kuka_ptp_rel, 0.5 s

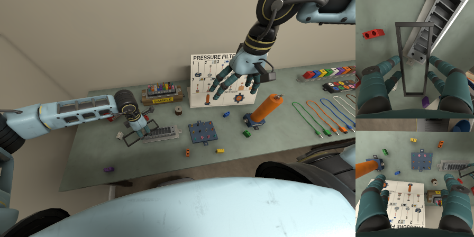R joints -15 127 31 123 -54 81 135, 372 -251 329, 0 0 -100, 0 100 0, 112, tips 19 -66 131, 19 66 131, -19 66 131, -19 -66 131. L joints 81 39 -102 109 -103 76 -80, 412 113 76, 0 0 -100, -89 -45 0, 55, tips 19 35 131, 19 -36 131, -19 -36 131, -19 35 131. Torso joints 792. Base. Head -11 58. Camera 121 -13 618, 52 -10 -85, -19 -98 0

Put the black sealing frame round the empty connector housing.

R: PTP_REL {A1 0.02, A2 0.03, A3 0.03, A4 0.04, A5 0.03, A6 0.00, A7 0.06}
L: PTP_REL {A1 -0.34, A2 -13.51, A3 0.25, A4 -8.05, A5 1.01, A6 0.92, A7 -14.65}
L: GRIP(40.5)
